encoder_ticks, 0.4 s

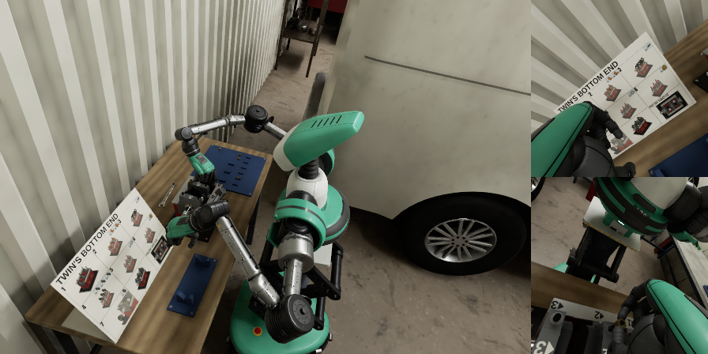R joints 112 21 -100 74 140 -101 -106, 447 -37 204, -1 0 -100, -95 32 1, 3, tips 18 34 106, 18 58 108, 7 45 62, -10 42 56, -22 42 51. L joints 102 101 -64 134 90 -81 33, 381 341 282, 0 1 -100, -100 1 0, 22, tips 15 -21 124, 15 -73 125, 6 -43 74, -10 -40 66, -21 -39 60. Torso joints 228. Base. Camera 95 935 1112, 9 -77 -63, -96 -23 14
3324,2285,908,2890,3635,902,838,3,18,34,106,18,58,108,7,45,62,-10,42,56,-22,42,51,3209,3199,1324,3573,3074,1122,2429,22,15,-21,124,15,-73,125,6,-43,74,-10,-40,66,-21,-39,60,228,0,0,2048

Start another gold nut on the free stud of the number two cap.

3316,2280,904,2894,3626,913,825,0,18,38,105,19,53,106,7,45,62,-10,43,56,-21,42,51,3207,3200,1322,3573,3073,1125,2429,22,15,-21,124,15,-73,125,6,-44,73,-10,-40,66,-21,-39,60,229,0,0,2048
